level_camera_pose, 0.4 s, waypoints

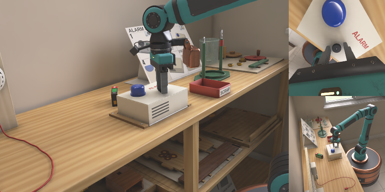R 43 268 845, 0 100 0, -23 0 97, 40. Camera 358, -2 33 94, 100 6 0
R511567461500600500477500597040

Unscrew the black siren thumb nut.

R511567461500600500494500600000
